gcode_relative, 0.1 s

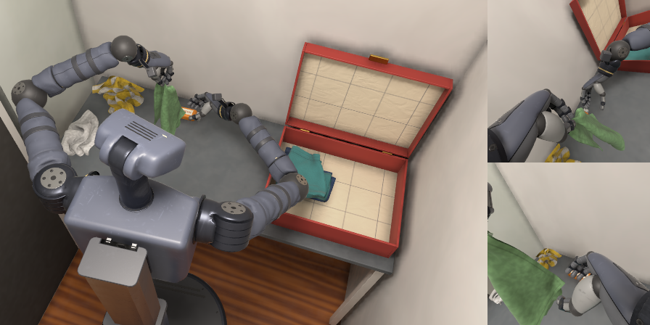R 595 24 195, -22 77 -60, 96 28 0, 46, tips 15 16 124, 21 78 125, 4 78 126, -12 78 122, -28 80 109. L 552 104 362, 0 -1 -100, -81 58 0, 0, tips 16 -43 122, 19 -59 125, 4 -57 124, -13 -52 121, -28 -53 109. Base. Camera -425 -290 1484, 55 6 -83, 20 -98 7

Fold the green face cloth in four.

T1 G91 G1 X0.1 Y6.5 Z-4.5 A0.1 B0.0 C2.2 S46.5
